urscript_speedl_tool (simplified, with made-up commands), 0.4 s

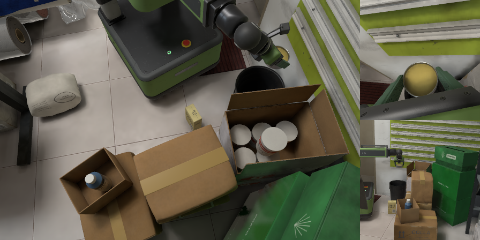R 318 712 532, 61 74 29, 43 0 -90, 82. Camera 1206, -4 93 37, 100 5 0

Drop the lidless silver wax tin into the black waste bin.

speedl(in_tool([-0.068, -0.001, 0.072, 0.00, 0.01, 0.00]), a=5)
rq_move(77)
